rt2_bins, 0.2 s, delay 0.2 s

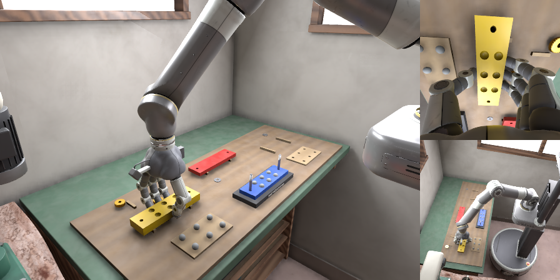R 544 358 46, 0 0 -100, 100 10 0, 50, tips 0 -37 175, 30 36 177, 0 36 178, -30 36 178. Base. Camera -1 708 516, 67 -62 -40, -68 -73 0

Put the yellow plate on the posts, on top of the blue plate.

0 127 121 152 128 128 128 197 128 128 128 128 128 128 128 128 128 128 128 128 128 128 128
